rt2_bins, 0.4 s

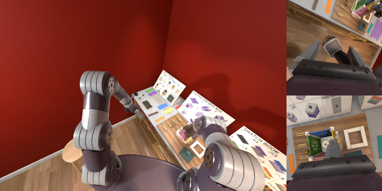R 440 -339 151, 34 -41 -84, -77 -64 0, 1. L 430 135 345, 5 -41 -91, -63 -72 29, 94. Base. Camera 24 14 965, 70 12 -71, 18 -98 0

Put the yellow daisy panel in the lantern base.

0 128 128 123 127 127 128 222 128 128 128 128 128 128 0 128 128 128
